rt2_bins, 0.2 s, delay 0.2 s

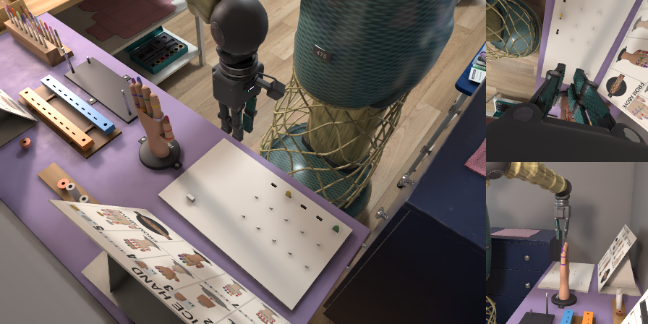R 588 47 1057, 0 -1 -100, 100 4 0, 18. Camera 952 375 1628, -44 -37 -82, -67 74 2

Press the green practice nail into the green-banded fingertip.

0 119 161 112 128 128 128 214
